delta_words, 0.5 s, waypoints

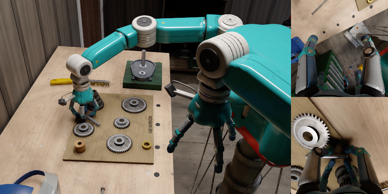R -202 725 858, 0 100 1, -7 -1 100, 36, tips 0 -25 123, 24 0 123, 0 24 123, -24 0 123. L 144 446 447, 0 100 0, -29 0 96, 126, tips 0 73 123, 73 0 123, 0 -73 123, -73 0 123. Camera 1628, 3 59 80, 100 -5 0

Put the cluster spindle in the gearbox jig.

R left 1 down 1 away 1 close 34t500519492i473500487m500473486r527500487 L right 0
